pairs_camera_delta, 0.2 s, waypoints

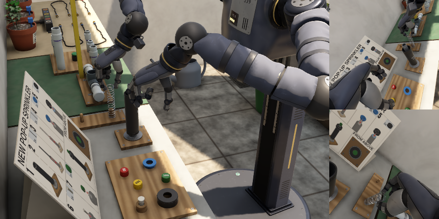R -180 -77 1364, 1 86 52, -95 17 -26, 11, tips 15 28 124, 15 63 126, 7 44 72, -10 40 64, -22 40 58. L -32 -15 1071, 1 86 51, 94 17 -30, 60, tips 15 -9 124, 24 -84 125, 6 -85 125, -10 -40 66, -21 -39 60. Base. Camera 1546, -1 -86 -52

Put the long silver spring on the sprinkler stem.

R: position x=+0 y=+0 z=+0 grip=-11 thumb thumb_x=+0 thumb_y=+6 thumb_z=-1 index index_x=+1 index_y=-6 index_z=-1 middle middle_x=+0 middle_y=+0 middle_z=-2 ring ring_x=+0 ring_y=+0 ring_z=-1 little little_x=+1 little_y=+1 little_z=-1 | L: grip=+1 thumb thumb_x=+0 thumb_y=+1 thumb_z=+0 index index_x=+0 index_y=+0 index_z=+0 middle middle_x=+0 middle_y=-1 middle_z=+0 ring ring_x=+0 ring_y=+0 ring_z=+0 little little_x=+1 little_y=+0 little_z=+0 | base forward=+0 left=+0 turn_left=+0.0
